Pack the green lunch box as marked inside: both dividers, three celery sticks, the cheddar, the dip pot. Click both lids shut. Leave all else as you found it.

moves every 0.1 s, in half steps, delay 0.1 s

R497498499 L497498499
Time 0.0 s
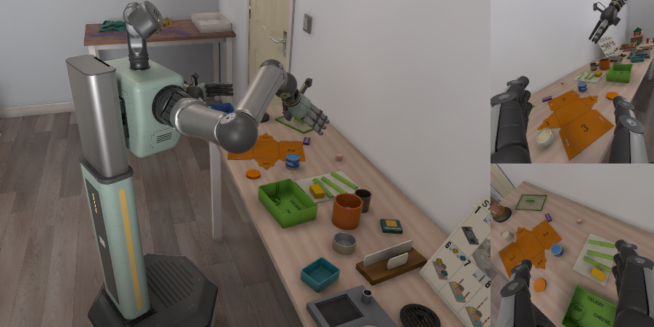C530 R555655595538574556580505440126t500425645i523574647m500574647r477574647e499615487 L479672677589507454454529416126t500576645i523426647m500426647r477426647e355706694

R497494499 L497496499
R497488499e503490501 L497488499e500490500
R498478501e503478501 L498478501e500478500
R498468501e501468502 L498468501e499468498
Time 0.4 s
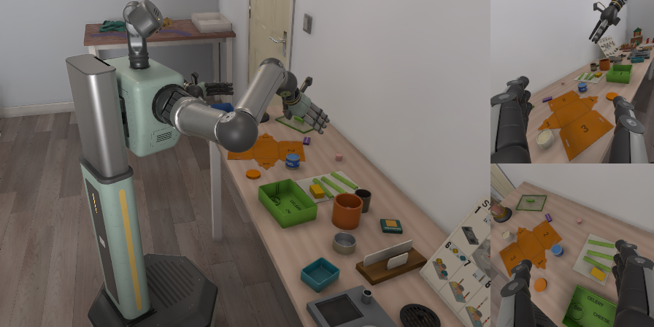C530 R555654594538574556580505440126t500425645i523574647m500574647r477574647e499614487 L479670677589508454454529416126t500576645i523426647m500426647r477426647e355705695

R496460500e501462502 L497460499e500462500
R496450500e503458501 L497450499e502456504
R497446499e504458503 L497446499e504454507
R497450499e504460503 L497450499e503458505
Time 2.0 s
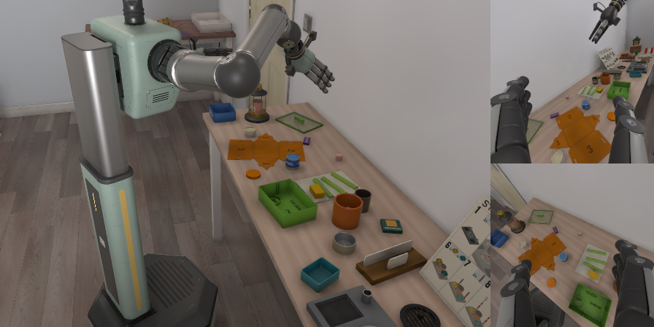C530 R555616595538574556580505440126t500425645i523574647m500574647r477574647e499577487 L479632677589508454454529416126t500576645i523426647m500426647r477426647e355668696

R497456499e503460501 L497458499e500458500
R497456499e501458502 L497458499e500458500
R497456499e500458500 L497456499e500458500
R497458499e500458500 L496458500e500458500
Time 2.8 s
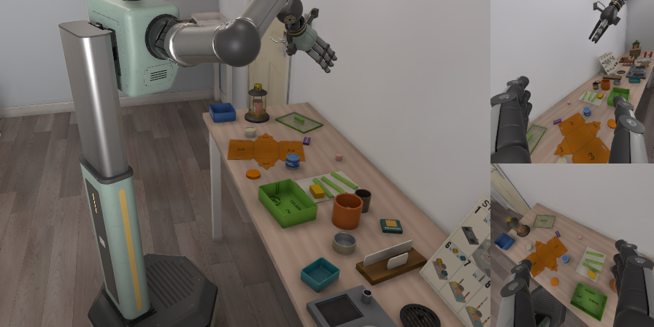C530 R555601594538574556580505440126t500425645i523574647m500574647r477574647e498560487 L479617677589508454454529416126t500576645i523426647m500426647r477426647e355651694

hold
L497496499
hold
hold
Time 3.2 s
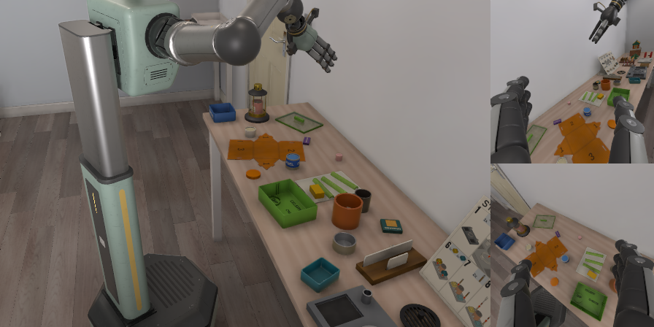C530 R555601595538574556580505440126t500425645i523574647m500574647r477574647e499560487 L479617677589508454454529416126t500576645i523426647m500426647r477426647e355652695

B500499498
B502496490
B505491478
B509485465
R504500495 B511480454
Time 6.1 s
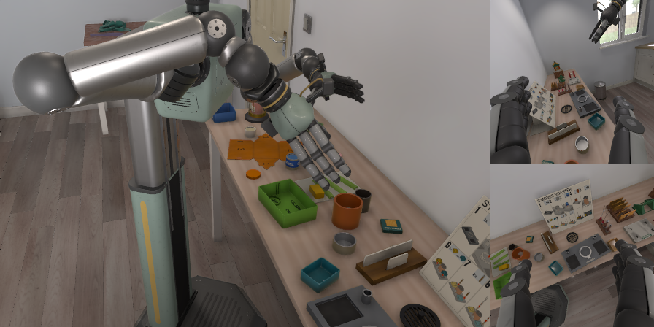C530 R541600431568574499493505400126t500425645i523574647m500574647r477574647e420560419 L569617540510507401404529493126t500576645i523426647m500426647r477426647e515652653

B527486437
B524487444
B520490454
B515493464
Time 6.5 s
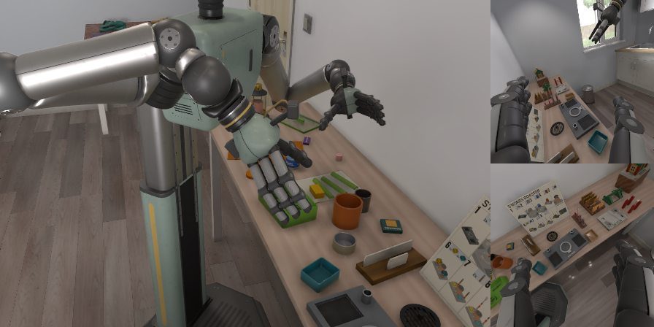C530 R523601405566574485472505404126t500425645i523574647m500574647r477574647e400560420 L573617505488508401405529513126t500576645i523426647m500426647r477426647e547652626

B509496477
B504498490
hold
hold
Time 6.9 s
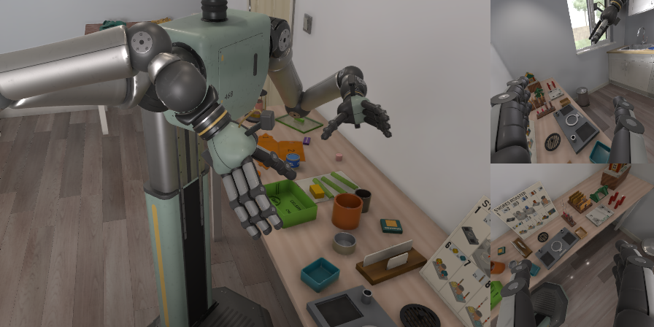C530 R516601399565574481466505406126t500425645i523574647m500574647r477574647e397560421 L573617496483508402406529519126t500576645i523426647m500426647r477426647e552652620

hold
hold
hold
hold
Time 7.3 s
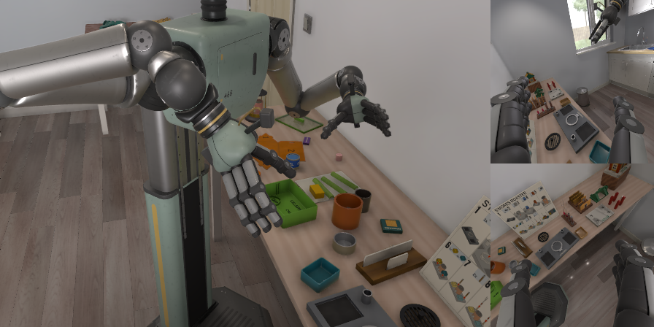C530 R516601399565574481466505406126t500425645i523574647m500574647r477574647e397560421 L573617497483508402406529519126t500576645i523426647m500426647r477426647e552652620

hold
hold
L500502504502502495500t500497500i500503500m500503500r500503500
L504506503504502486500t500493500i500507500m500507500r500507500
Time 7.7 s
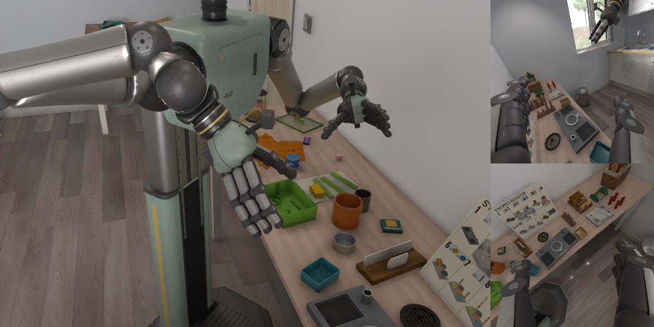C530 R516601399565574481466505406126t500425645i523574647m500574647r477574647e397560421 L573617497483508402406529519126t500576645i523426647m500426647r477426647e552652620

L506510499507504478500t500490500i500510500m500510500r500510500
L506514499507506471500t500489500i500510500m500510500r500510500
L507516501507506467500t500490500i500510500m500510500r500510500
L508516503509506466500t500492500i500511500m500511500r500511500
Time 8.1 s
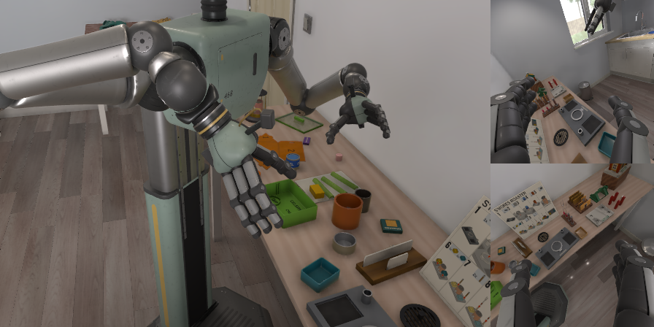C530 R517601399565574481466505406126t500425645i523574647m500574647r477574647e397560421 L574619496481515403412542523113t500566645i523436647m500436647r477436647e557649621

L507516501509506466500t500494500i500511500m500511500r500511500
L507516501509508466500t500494500i500511500m500511500r500511500
L509516500511508465500t500494500i500511500m500511500r500511500
L507516501511506465500t500493499i500511500m500511500r500511500
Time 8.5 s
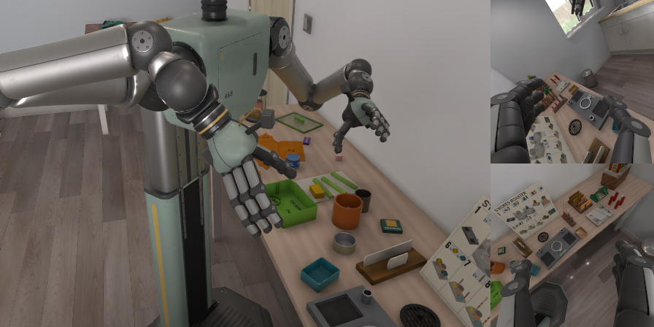C530 R516601399565574481466505406126t500425645i523574647m500574647r477574647e397560421 L576624496482528406430563532090t500557646i523450647m500450647r477450647e566643621

L507516501509506466500t500492499i500511500m500511500r500511500
L507516501509508466500t500491500i500512500m500512500r500512500
L507516501511508465500t500490500i500512500m500512500r500512500
L506516499510508468500t500490500i500512500m500512500r500512500
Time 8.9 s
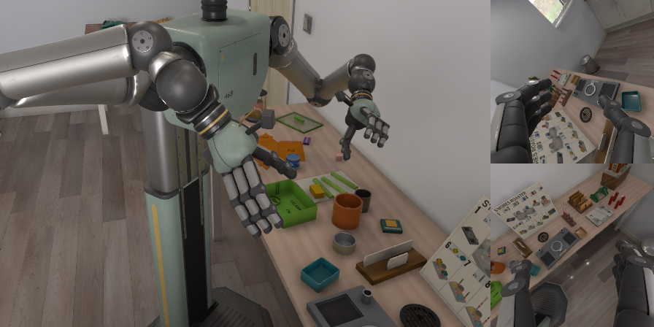C530 R517601399565574481466505406126t500425645i523574647m500574647r477574647e397560421 L578628496486540409451577541069t500549645i523463647m500463647r477463647e572639620

L506518499510512468500t500490500i500512500m500512500r500512500
L509516500511516469500t500490500i500512500m500512500r500512500
L509516500513516468500t500489500i500511500m500511500r500511500
L507516501514516470500t500488500i500506500m500506500r500506500e538462491
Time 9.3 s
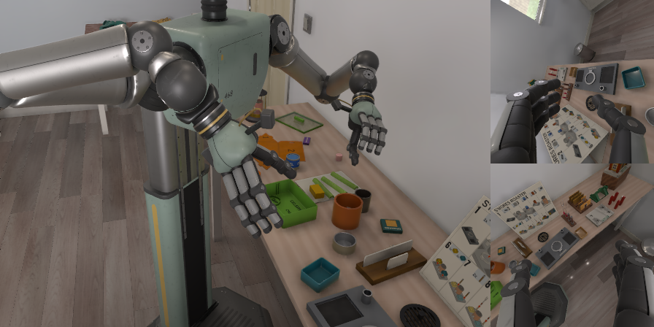C530 R517601399565574481466505406126t500425645i523574647m500574647r477574647e397560421 L580632495488550414475582552044t500539645i523477647m500477647r477477647e579634617

L506516499512518471500t500488500i500505500m500505500r500505500e539454497
L507516501512518471500t500487500e538454496
L507516501512518471500i500501500m500501500r500501500e536460490
L507516501511518469500t500493498i500504499m500504499r500504499e532458488
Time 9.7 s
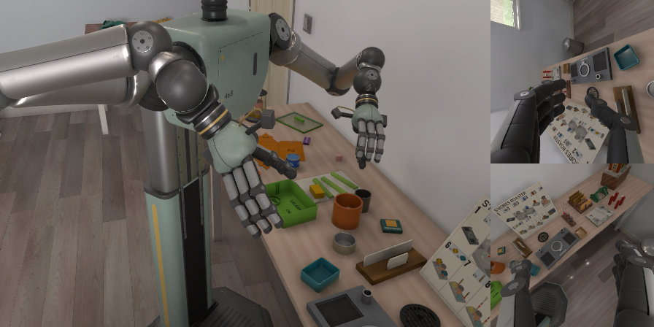C530 R517601399565574481466505406126t500425645i523574647m500574647r477574647e397560421 L582636495489560420498580560028t500527645i523482647m500482647r477482647e585627616

L506518499511518469500t500498500i500500499m500500499r500500499e528462485
L508518498511516469500t500496500e526464482
L506516499512516471500t500493498i500503499m500503499r500503499e526466477
L507516501514518470500t500485494i500507498m500507498r500507498e527464479
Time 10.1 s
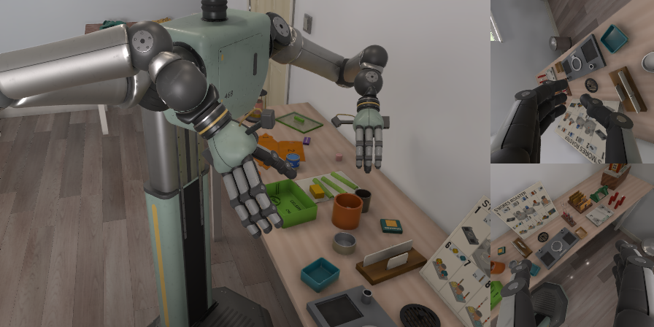C530 R517601399565574481466505406126t500425645i523574647m500574647r477574647e397560421 L584641494494568427524572565020t500521645i523484646m500484646r477484646e591619614

L507516501513522473500t500499500i500499501m500499501r500499501e526460477
L507516501515524476500i500497501m500497501r500497501e527454474
L506518499516524478500e526454473
L508518498516526478500e524456469
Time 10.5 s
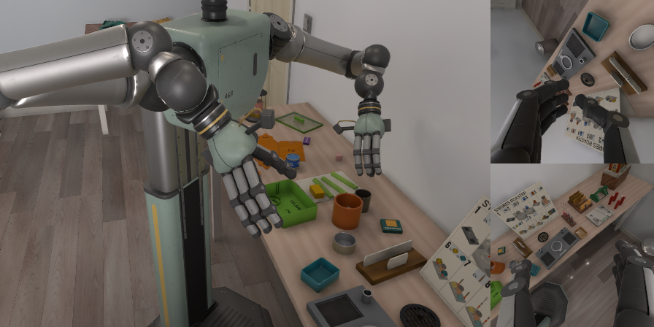C530 R517601399565574481466505406126t500425645i523574647m500574647r477574647e397560421 L586645494498578437551555566014t500516644i523484646m500484646r477484646e599607608

L508516498516526478500e524456472
L506516499516526478500e522456468
L506516499516524478500e520454465
L507516501516524478500e517456464
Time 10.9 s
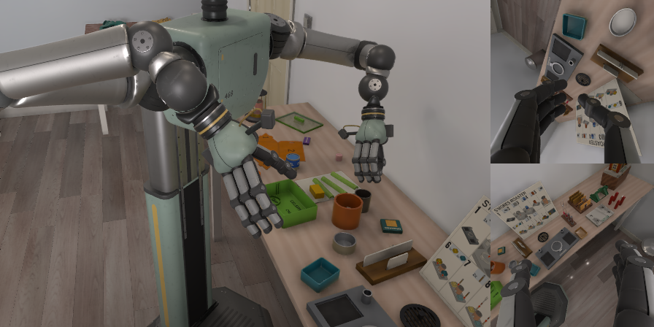C530 R517601399565574481466505406126t500425645i523574647m500574647r477574647e397560421 L588649493499584446569540560017t500518645i523483646m500483646r477483646e602600603

L506516499516526478500e514466463
L506518499516526478500e513462459
L506518499516524478500e512456458
L509516500516524478500e509464461
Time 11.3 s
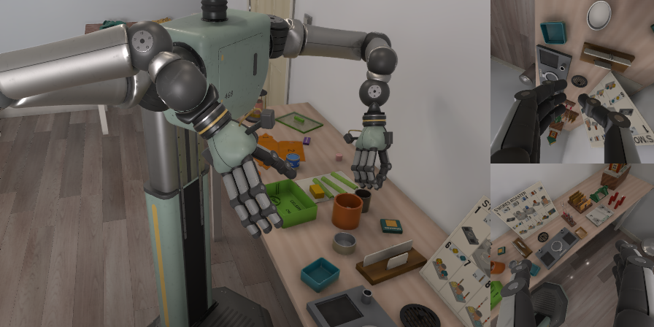C530 R517601399565574481466505406126t500425645i523574647m500574647r477574647e397560421 L590653493504590456585520549017t500518645i523483646m500483646r477483646e605591595

L507516501516526483500e505462459
L506518499518528486500e506460456
L506518499519530488500e503462453
L508516498519530488500e501470454
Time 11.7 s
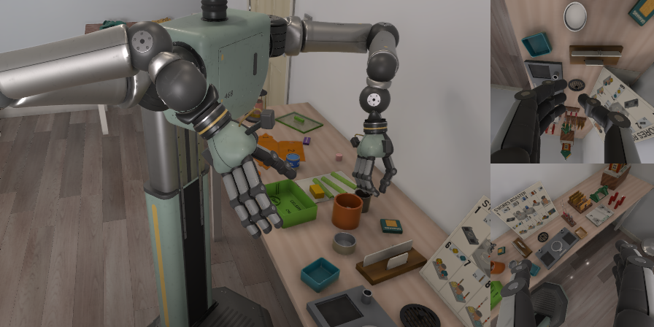C530 R516601399565574481466505406126t500425645i523574647m500574647r477574647e397561421 L592658492509594466595503532017t500518645i523483646m500483646r477483646e607582586

L509518500519528488500e498474449
L507520501519530488500e495466448
L507518501519530488500e495470451
L509516500519528488500e491474444
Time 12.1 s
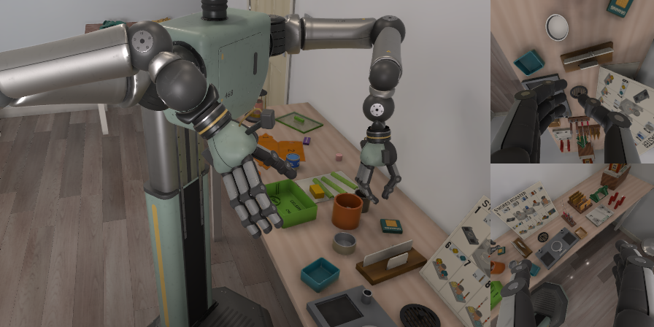C530 R517601399565574481466505406126t500425645i523574647m500574647r477574647e397560421 L594663492511597479599490506017t500518645i523483646m500483646r477483646e606574573

L508516498519528490500e489468445
L506518499519530490500e488474447
L507518501519530488500
L507518501519528488500e485488445
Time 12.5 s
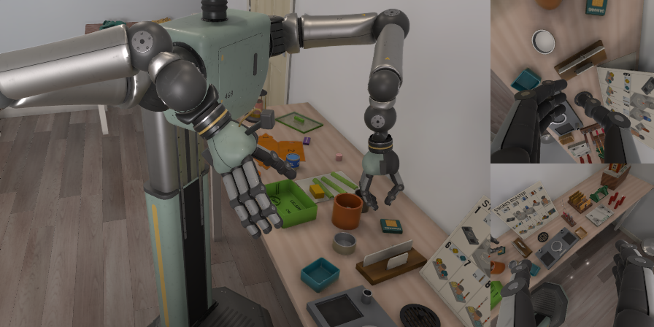C530 R516601399565574481466505406126t500425645i523574647m500574647r477574647e397560421 L596666491515598490597483485017t500518645i523483646m500483646r477483646e604569564

L507518501520528492500e480476445
L508518498520530496500e479486443
L508518498521530498500e482496453
L507518501522530500500
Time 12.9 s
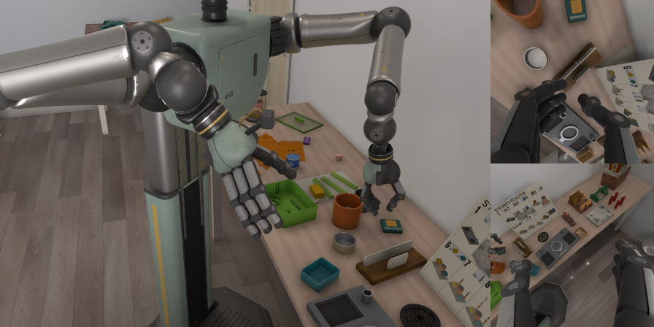C530 R516601399565574481466505406126t500425645i523574647m500574647r477574647e397560421 L598670491520598501590482461017t500518645i523483646m500483646r477483646e601566552

L507518501522528500500
L509518500522528500500
L509520500522528500500
L507520501521528498500
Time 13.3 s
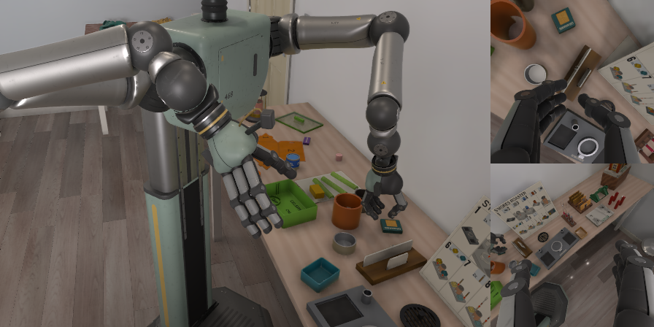C530 R517601399565574481466505406126t500425645i523574647m500574647r477574647e397561421 L600675490522596515577492437017t500518645i523483646m500483646r477483646e595567539

L506524499521530498500
L506528499522530500500
L506534499522528500500
L507542501521528500500
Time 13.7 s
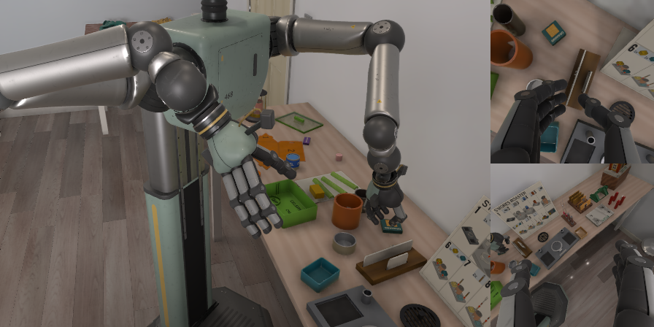C530 R516601399565574481466505406126t500425645i523574647m500574647r477574647e397561421 L602680490526593524563502423017t500518645i523483646m500483646r477483646e591570531

L505560502516522501500
L504570500511514499500
L501562502
L499540503
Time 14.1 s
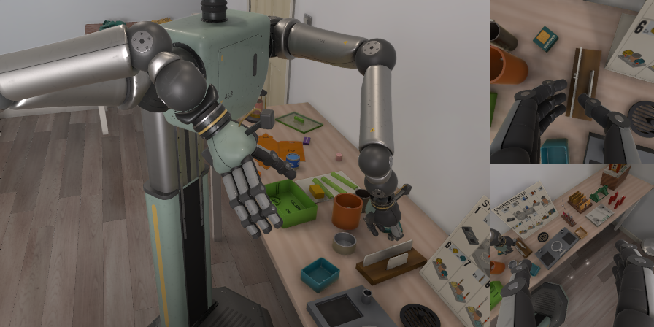C530 R516601399565574481466505406126t500425645i523574647m500574647r477574647e397561421 L603693489531590532550514414017t500518645i523483646m500483646r477483646e584581522

L500520504
hold
hold
hold
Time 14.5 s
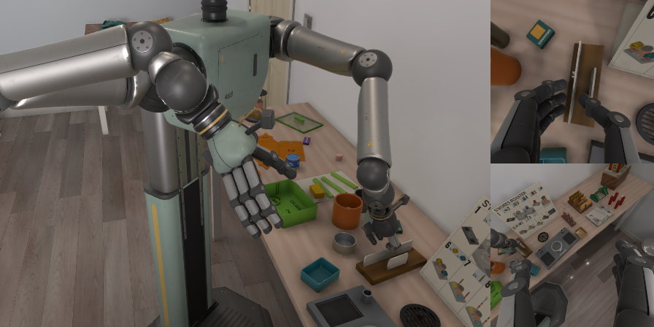C530 R516601399565574481466505406126t500425645i523574647m500574647r477574647e397561421 L603699489531590532549514414017t500518645i523483646m500483646r477483646e583585521

hold
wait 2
L498496505
hold
hold
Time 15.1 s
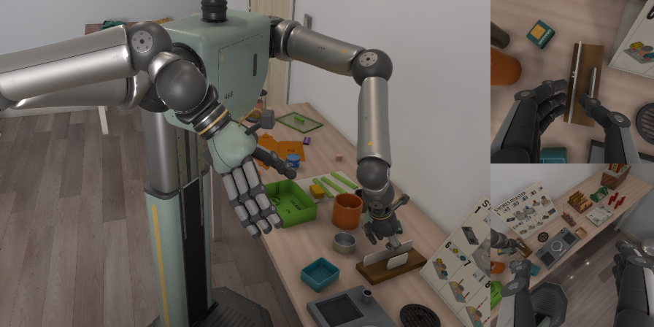C530 R516601399565574481466505406126t500425645i523574647m500574647r477574647e397561421 L603699490531590532549513414017t500518645i523483646m500483646r477483646e583585521

hold
L501512506500502500500
L502526508
L501530506
L500530504
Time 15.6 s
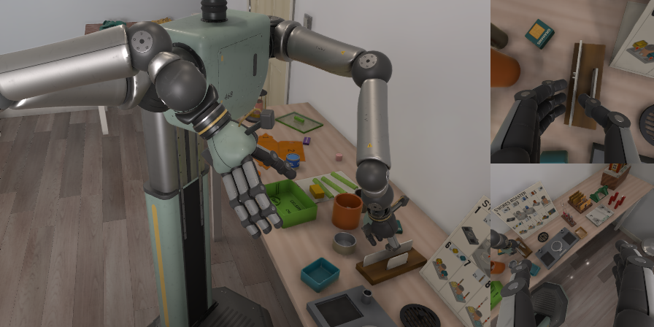C530 R516601399565574481466505406126t500425645i523574647m500574647r477574647e397561421 L604702490531590532549514414017t500518645i523483646m500483646r477483646e583588521

L500528504
L499526503
L499524503
L499522503
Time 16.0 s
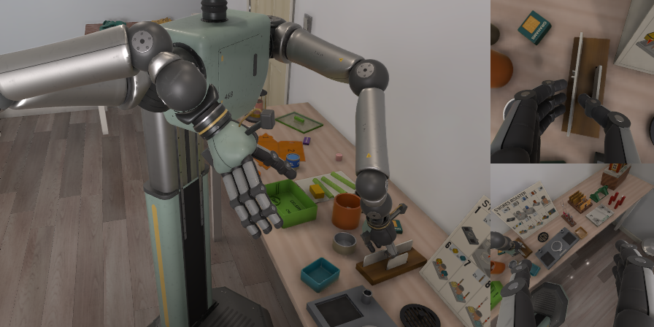C530 R516601399565574481466505406126t500425645i523574647m500574647r477574647e397561421 L604708491531590532549514414017t500518645i523483646m500483646r477483646e582592521

L501510502
hold
L499500503
hold
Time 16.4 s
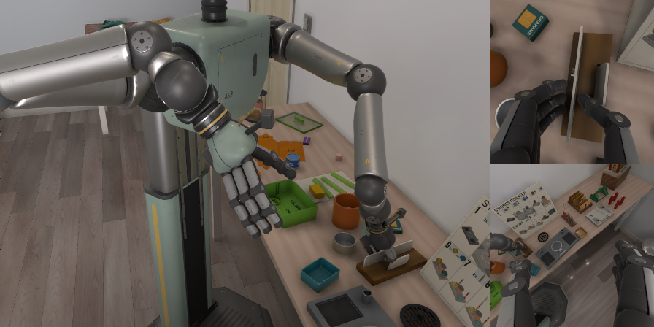C530 R516601399565574481466505406126t500425645i523574647m500574647r477574647e397561421 L604711491531590531548513414017t500518645i523483646m500483646r477483646e581594520

hold
hold
hold
Lt500497500i500504500m500504500r500504500
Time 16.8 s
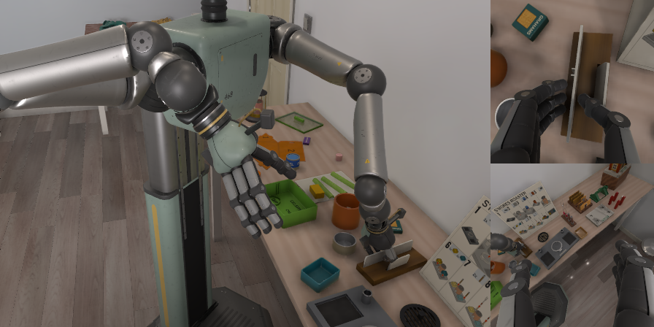C530 R516601399565574481466505406126t500425645i523574647m500574647r477574647e397561421 L604711490531590531548513414017t500518645i523483646m500483646r477483646e581595520

Lt500496500i500505500m500505500r500505500
Lt500496500
Lt500496500i500505500m500505500r500505500
Lt500496500i500505500m500505500r500505500
Lt500496500i500505500m500505500r500505500
